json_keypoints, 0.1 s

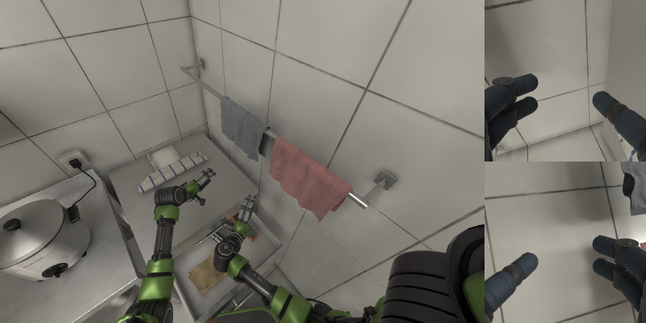R 520 -108 421, 81 -52 28, -23 16 96, 50, tips 0 -34 145, 12 33 146, -12 33 147. L 663 59 436, 69 -69 -22, 5 35 -94, 50, tips 0 34 145, 12 -33 147, -12 -33 146. Base. Head -8 48. Camera 111 -11 1140, 66 -9 -74, -14 -99 0
{"right": {"points": [423.2, -45.2, 387.5, 528.0, -113.3, 387.5, 512.3, -101.9, 454.3], "thumb": [0.0, -33.9, 145.4], "index": [11.5, 32.9, 146.5], "middle": [-11.5, 32.7, 146.6]}, "left": {"points": [580.1, 141.4, 461.8, 664.9, 70.8, 403.1, 661.2, 46.5, 468.5], "thumb": [0.0, 34.1, 145.5], "index": [11.5, -32.8, 146.7], "middle": [-11.5, -32.8, 146.5]}, "base": [0.0, 0.0, 0.000], "head": [-0.139, 0.838]}

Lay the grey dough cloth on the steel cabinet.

{"right": {"points": [442.0, -47.2, 389.8, 542.5, -120.0, 404.3, 522.0, -102.3, 468.4], "thumb": [0.0, -34.0, 145.3], "index": [11.5, 33.0, 146.4], "middle": [-11.5, 32.6, 146.6]}, "left": {"points": [600.3, 114.2, 463.0, 679.4, 26.8, 421.6, 669.1, 13.3, 489.6], "thumb": [0.0, 34.5, 145.5], "index": [11.5, -32.9, 146.6], "middle": [-11.5, -32.7, 146.4]}, "head": [-0.142, 0.838]}
